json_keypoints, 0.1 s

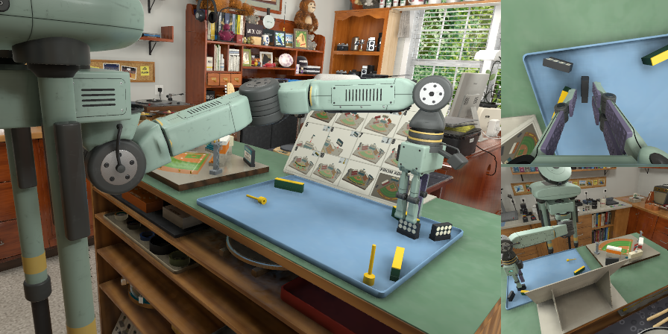R 699 -406 61, 0 0 -100, -99 13 0, 26. Base. Camera -66 -699 349, 67 69 -27, 73 -68 5
{"arm": {"points": [699.0, -405.8, 181.3, 722.1, -408.7, 61.3, 676.1, -402.8, 61.2]}, "base": [0.0, 0.0, 0.000]}

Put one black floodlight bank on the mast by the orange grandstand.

{"arm": {"points": [699.4, -404.4, 162.3, 722.3, -407.6, 42.3, 676.4, -401.1, 42.3]}}
